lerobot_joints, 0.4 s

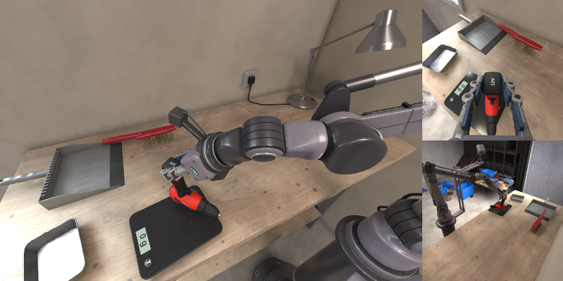R joints -58 -2 110 -26 49 -144, 337 396 191, 63 39 -68, 53 -85 1, 37. Camera 74 441 494, 66 -35 -66, -47 -88 0
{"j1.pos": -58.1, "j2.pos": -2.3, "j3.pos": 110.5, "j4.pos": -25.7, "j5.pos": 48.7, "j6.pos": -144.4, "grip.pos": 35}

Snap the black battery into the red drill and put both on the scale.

{"j1.pos": -62.3, "j2.pos": 3.2, "j3.pos": 115.0, "j4.pos": -25.2, "j5.pos": 48.1, "j6.pos": -145.4, "grip.pos": 26}
